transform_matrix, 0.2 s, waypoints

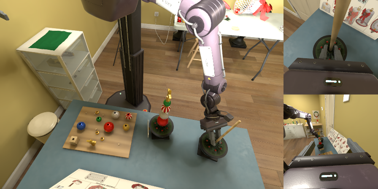R 528 -53 552, -17 98 -7, 98 17 10, 110. L 140 785 109, 36 58 -73, 85 -53 0, 21. Base. Camera 560 669 765, -48 -40 -78, -65 76 1
right matrix: -0.108 0.980 -0.168 0.528 0.054 0.175 0.983 -0.053 0.993 0.097 -0.071 0.552; gripper: 0.110
left matrix: 0.387 0.848 0.362 0.140 0.619 -0.530 0.580 0.785 0.683 0.000 -0.730 0.109; gripper: 0.021
base: 0.000 0.000 0.000

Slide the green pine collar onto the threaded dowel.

right matrix: -0.108 0.980 -0.168 0.528 0.053 0.175 0.983 -0.053 0.993 0.098 -0.070 0.552
left matrix: 0.387 0.849 0.360 0.140 0.620 -0.528 0.581 0.785 0.683 -0.002 -0.730 0.109; gripper: 0.035
base: 0.000 -0.001 0.000
